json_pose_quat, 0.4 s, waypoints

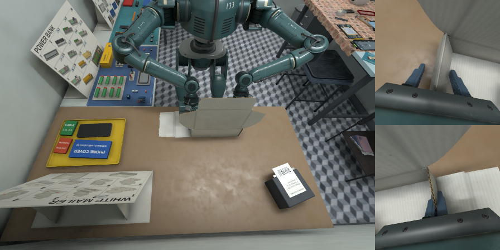R 505 -107 19, 49 0 -87, 1 -100 0, 2. L 486 119 32, 52 -1 -86, 0 -100 2, 61. Base. Camera 919 -165 726, -51 5 -86, 4 100 4
{"right": {"position": [0.505, -0.107, 0.019], "rotation": [0.001, -0.968, -0.006, -0.251], "gripper": 0.002}, "left": {"position": [0.486, 0.119, 0.032], "rotation": [0.009, 0.963, 0.003, 0.268], "gripper": 0.061}, "base": [0.000, 0.000, 0.000]}

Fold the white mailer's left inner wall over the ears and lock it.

{"right": {"position": [0.504, -0.107, 0.010], "rotation": [0.000, -0.967, -0.008, -0.254], "gripper": 0.000}, "left": {"position": [0.489, 0.122, 0.029], "rotation": [0.007, 0.963, 0.003, 0.269], "gripper": 0.021}}
